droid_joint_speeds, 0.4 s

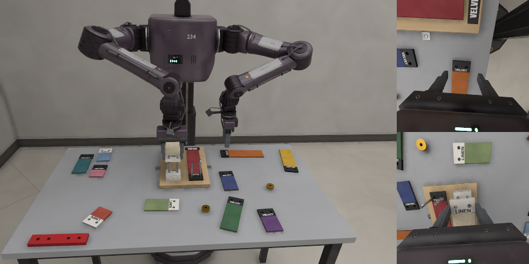R joints 98 19 -117 100 -64 3 -10, 439 -52 965, 0 1 -100, 0 -100 -1, 57. L joints 85 55 -125 137 -63 -30 -108, 240 196 913, 0 0 -100, -100 5 0, 70. Torso joints 838. Base. Camera 1356 -55 1553, -88 10 -47, 9 100 3

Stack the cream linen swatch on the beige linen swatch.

[-0.04, -0.02, -0.02, -0.03, 0.02, -0.02, -0.01, 0.57, 0.00, 0.00, 0.00, 0.00, 0.00, 0.00, 0.00, 0.36, 0.000, 0.000, 0.000, 0.000]
